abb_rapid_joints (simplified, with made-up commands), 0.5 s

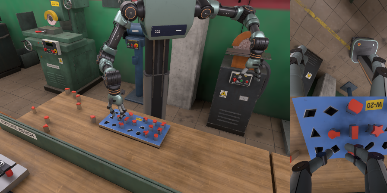R joints -3 31 103 32 -98 -42, 403 -387 86, 0 0 -100, 66 75 0, 25, tips 0 -21 146, 12 20 147, -12 21 147. L joints -23 84 112 -104 71 -67, 368 462 192, 0 0 -100, 0 -100 0, 126, tips 0 75 145, 12 -74 147, -12 -74 147. Torso joints 909. Base. Camera 1244 -431 730, -82 20 -53, 24 97 0
T_ROB_R: MoveAbsJ [-2.8,31.3,102.5,31.5,-97.9,-42.0], v10, fine, tool0;
T_ROB_R: g_MoveTo 24.7;
T_ROB_R: Set_thumb [0.0,-21.4,145.5];
T_ROB_R: Set_index [11.5,20.2,146.6];
T_ROB_R: Set_middle [-11.5,20.8,147.1];
T_ROB_L: MoveAbsJ [-23.3,84.3,112.2,-104.4,70.7,-66.5], v10, fine, tool0;
T_ROB_L: g_MoveTo 126.1;
T_ROB_L: Set_thumb [0.0,75.1,145.4];
T_ROB_L: Set_index [11.5,-74.1,146.5];
T_ROB_L: Set_middle [-11.5,-74.1,146.5];
Set_torso [909.0];
Set_base [0.0,0.0,0.0];

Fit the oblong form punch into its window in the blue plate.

T_ROB_R: MoveAbsJ [-2.7,31.3,102.4,31.5,-97.9,-42.0], v300, fine, tool0;
T_ROB_R: g_MoveTo 24.3;
T_ROB_R: Set_thumb [0.0,-20.9,145.4];
T_ROB_R: Set_index [11.5,20.0,146.6];
T_ROB_R: Set_middle [-11.5,20.5,147.1];
T_ROB_L: MoveAbsJ [-22.6,83.2,112.1,-104.9,71.7,-66.9], v300, fine, tool0;
Set_base [10.9,79.9,-15.1];
